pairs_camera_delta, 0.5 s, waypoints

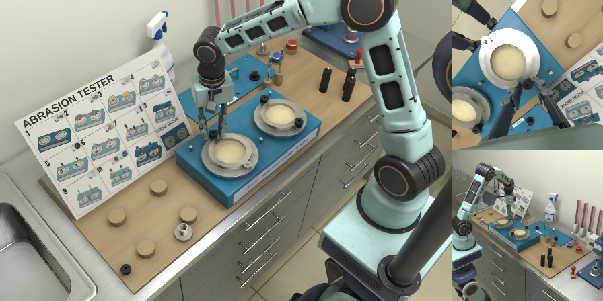R -36 -55 1172, -1 65 76, -96 20 -18, 33. Base. Camera 1002, 1 -65 -76

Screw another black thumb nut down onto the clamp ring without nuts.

position x=+0 y=+0 z=+0 rotation rx=+0.1 ry=-23.5 rz=-27.5 grip=-1 | base forward=+0 left=+0 turn_left=+0.0
